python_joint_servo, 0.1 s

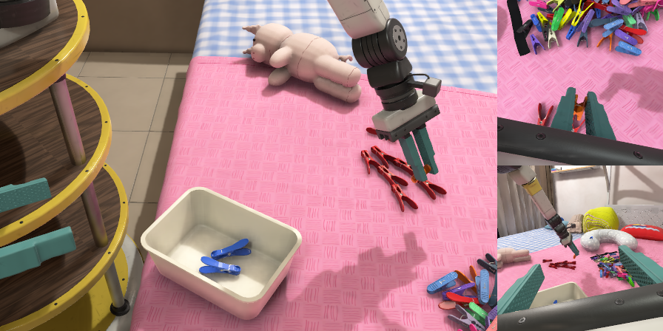R joints 32 59 12 120 77 67 -12, 516 -14 880, 23 97 -7, 95 -21 22, 110. L joints 49 74 0 65 58 18 59, 642 629 631, 52 8 -85, -22 -95 -22, 16. Camera 952 -124 1298, -55 51 -66, 68 73 0
right.servo_j([0.550, 1.035, 0.209, 2.102, 1.345, 1.172, -0.205])
right.gripper.move(0.110)
left.servo_j([0.856, 1.287, 0.001, 1.141, 1.021, 0.309, 1.028])
left.gripper.move(0.016)

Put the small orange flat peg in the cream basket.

left.servo_j([0.870, 1.274, 0.030, 1.175, 1.029, 0.283, 0.997])
left.gripper.move(0.009)
